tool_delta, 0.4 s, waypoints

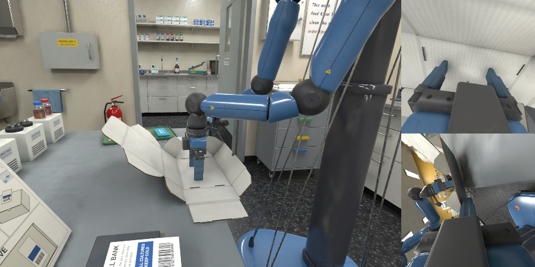R 22 346 1005, -17 29 -94, 5 96 28, 0. L -10 357 726, 0 100 0, -19 0 98, 93. Base. Camera 1152, 1 30 95, 100 -2 0

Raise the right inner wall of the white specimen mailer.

R486423540489492498500 L498499512500499501501 B500500500
